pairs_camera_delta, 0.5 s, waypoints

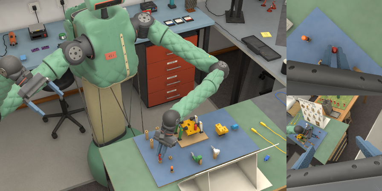R -364 30 1298, 71 68 19, -44 64 -63, 110. L 88 304 1688, -24 92 31, -79 -37 49, 15. Base. Camera 1395, -4 -76 -65

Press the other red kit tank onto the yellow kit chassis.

R: position x=+0 y=-1 z=+0 rotation rx=+0.0 ry=-0.1 rz=+0.0 | L: position x=+123 y=-124 z=+35 rotation rx=+0.0 ry=+0.1 rz=+0.6 grip=-15 | base forward=+0 left=+0 turn_left=+0.0
